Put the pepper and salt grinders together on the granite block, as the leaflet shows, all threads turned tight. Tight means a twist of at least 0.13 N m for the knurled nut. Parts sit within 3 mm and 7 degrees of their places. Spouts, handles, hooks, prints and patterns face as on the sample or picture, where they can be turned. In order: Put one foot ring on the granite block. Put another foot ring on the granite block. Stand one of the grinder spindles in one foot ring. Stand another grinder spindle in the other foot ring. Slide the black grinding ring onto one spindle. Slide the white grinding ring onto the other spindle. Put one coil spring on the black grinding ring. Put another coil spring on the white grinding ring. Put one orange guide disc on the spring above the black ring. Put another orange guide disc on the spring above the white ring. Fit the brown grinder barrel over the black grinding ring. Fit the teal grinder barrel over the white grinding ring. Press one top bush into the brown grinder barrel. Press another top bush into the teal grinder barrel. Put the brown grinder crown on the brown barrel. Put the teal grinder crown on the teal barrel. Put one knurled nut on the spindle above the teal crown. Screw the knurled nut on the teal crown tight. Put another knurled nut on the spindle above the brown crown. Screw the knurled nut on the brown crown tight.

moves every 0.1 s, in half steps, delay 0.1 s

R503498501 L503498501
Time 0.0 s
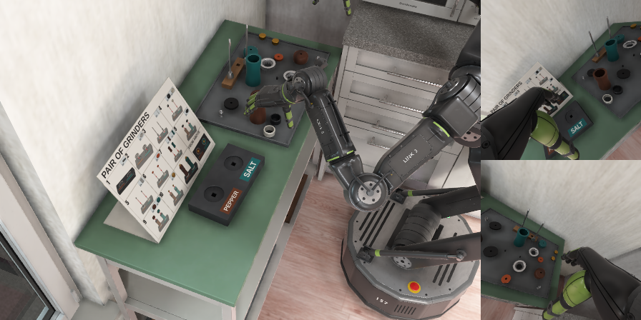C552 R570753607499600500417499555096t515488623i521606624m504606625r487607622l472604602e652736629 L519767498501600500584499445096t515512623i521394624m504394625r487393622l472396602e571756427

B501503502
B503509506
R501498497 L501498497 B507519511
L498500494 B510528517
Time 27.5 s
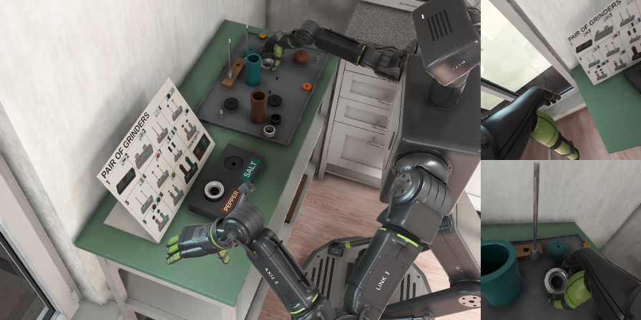C552 R522820617466593484456499590034t515511625i515576625m506543569r490540561l479540555e616779563 L474767392501600500597499475096t515512623i521394624m504394625r487393622l472396602e547756342

R502428500
R502406500m500500497r500501497l500500498
R500394496
R497392488498498500500m500500497l500501498
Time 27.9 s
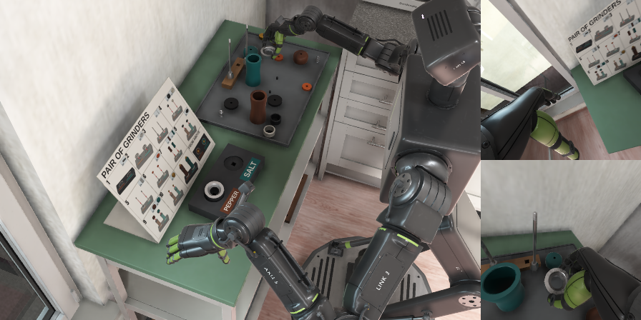C552 R523803617466593485456499590034t515511625i515576625m506543566r490540558l479541553e617776567 L474767392501600500597499475096t515512623i521394624m504394625r487393622l472396602e547756342

R490410456498492500500m500501498r499501499
R481436425500484500500
R474464403500474500500
R471480395500466500500m500501499r500502499
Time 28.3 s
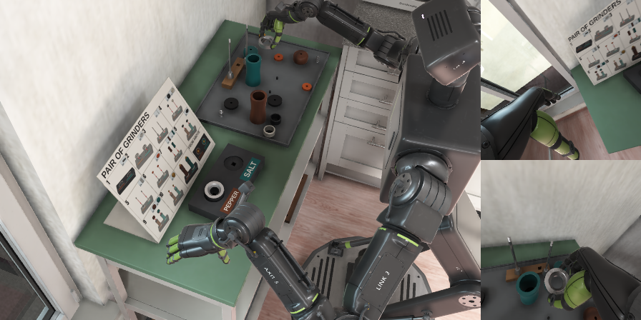C552 R519786605467593481448499586034t515511625i515576625m506544563r490541557l478542551e616771570 L474767392501600500597499476096t515512623i521394624m504394625r487393622l472396602e547756342

R471492393498462500500
R471498395498462500500
R471500393500462502500
R471498393500462502500
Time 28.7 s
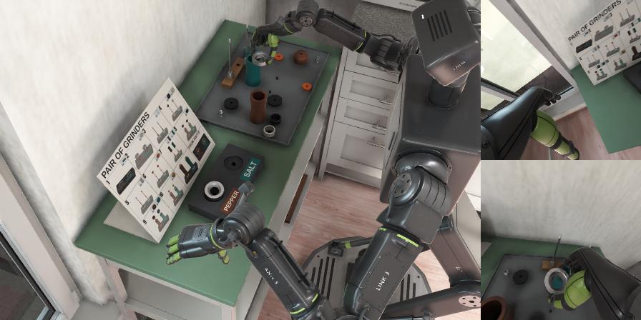C552 R512785582474593473427499568035t515511625i515576625m506545562r490543556l478542551e613773569 L474767392501600500597499475096t515512623i521394624m504394625r487393622l472396602e547756342

R471498393498462500500
R469498393498462500500
R471498393500462500500
R471498393500462500500
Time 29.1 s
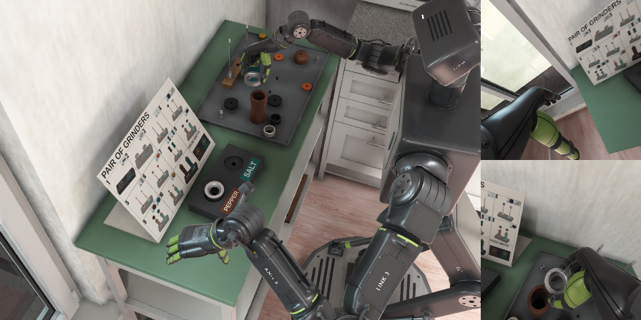C552 R505785558483593467410499544035t515511625i515576625m506545562r490543556l478542551e606775566 L474767392501600500597499475096t515512623i521394624m504394625r487393622l472396602e547756342

R471498393498462500500
R471500395498462500500
R473504395500462500500
R473510395500462500500
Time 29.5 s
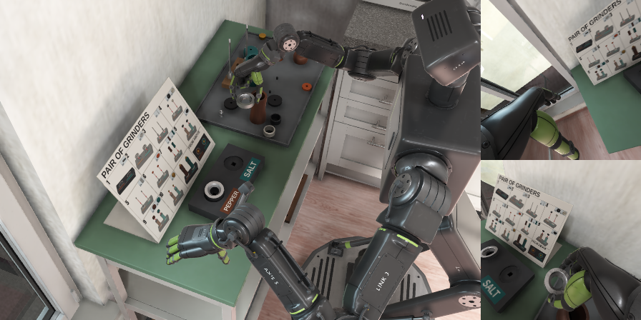C552 R499786534494593463401500516035t515511625i515576625m506545562r490543556l478542551e594777562 L474767392501600500597499475096t515512623i521394624m504394625r487393622l472396602e547756341

R473520395498462500500
R473530399498462502500
R476546407500466502500
R478560417500470500500
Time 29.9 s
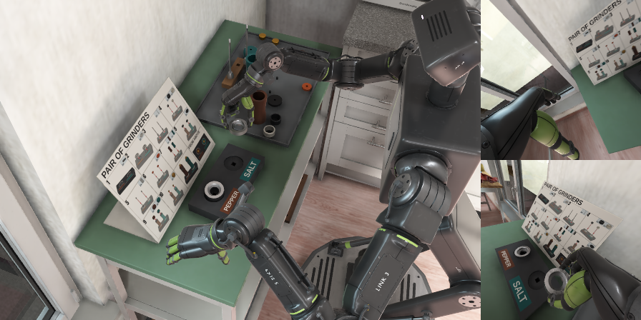C552 R493792511505593463401500487035t515511625i515576625m506545562r490543556l478542551e582779553 L474767391501600500597499475096t515512623i521394624m504394625r487393622l472396602e547756341

R485568441498480500500
R492568466498490502500
R499554486500496502500
R504534498
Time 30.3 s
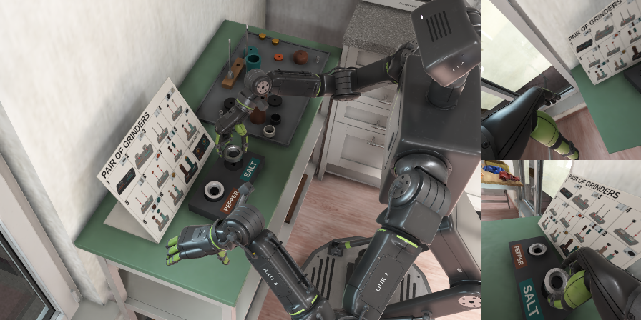C552 R490807499510593464404500473035t515511625i515576625m506545562r490543556l478542551e578782545 L474767391501600500597499476096t515512623i521394624m504394625r487393622l472396602e547756341

R502516502
R502506502
R502502502
hold
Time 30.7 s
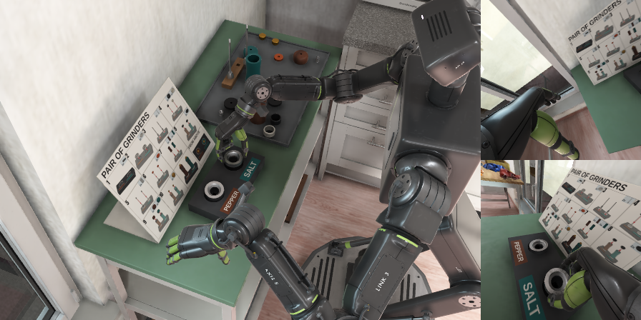C552 R490811499510593464404500473035t515511625i515576625m506545562r490543556l478542551e579784544 L474767391501600500597499475096t515512623i521394624m504394625r487393622l472396602e547756341

hold
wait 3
R504498504
hold
hold
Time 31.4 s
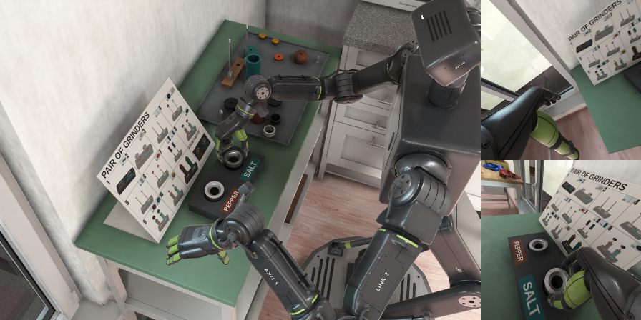C552 R490811499510593464404500473035t515511625i515576625m506545562r490543556l478542551e580784544 L474767391501600500597499475096t515512623i521394624m504394625r487393622l472396602e547756341

hold
R502506500
R502514500
R502516500
R502512500
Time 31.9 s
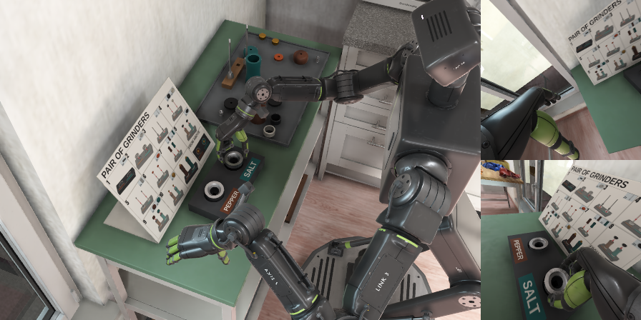C552 R490813499510593464404500473035t515511625i515576625m506545562r490543556l478542551e580784544 L474767391501600500597499475096t515512623i521394624m504394625r487393622l472396602e547756341

hold
R502500500
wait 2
Rt500506500i501494500
Rt500501500i500500501
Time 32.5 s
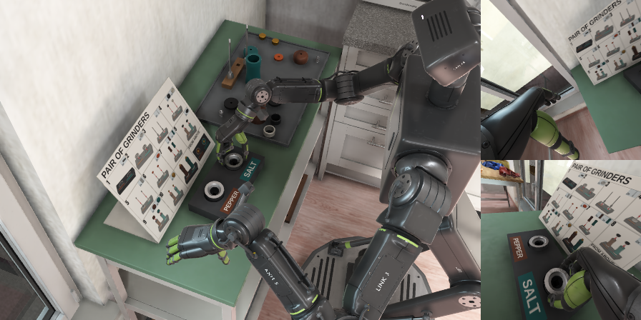C552 R490814499510593464404500473035t515511625i515576625m506545562r490543556l478542551e580785543 L474767391501600500597499475096t515512623i521394624m504394625r487393622l472396602e547756341

Rt500498500i500502500
R502496500t500496500i500504500
R500482498t500490500i500513499m500499503r500499502l500499501
R498468492500504500500i500513499m500499506r500500504l500499504
